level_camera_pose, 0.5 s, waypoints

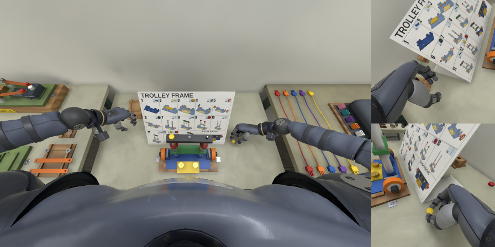R 260 651 231, -35 87 -36, -71 0 70, 5, tips 15 31 124, 16 58 125, 7 44 68, -10 40 59, -21 39 54. L -270 548 267, 0 100 -1, -64 0 -76, 28, tips 15 -26 124, 24 -69 126, 7 -68 125, -10 -40 66, -21 -39 60. Base. Head 0 63. Camera 691, 0 89 45, 100 0 0
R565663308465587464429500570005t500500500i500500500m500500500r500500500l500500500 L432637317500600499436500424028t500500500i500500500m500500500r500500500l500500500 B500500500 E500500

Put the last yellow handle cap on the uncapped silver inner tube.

R565657307466587463425499566000t501514496i502486495m500500496r499502497l500501498 L432637317500600499436500424029i500499500
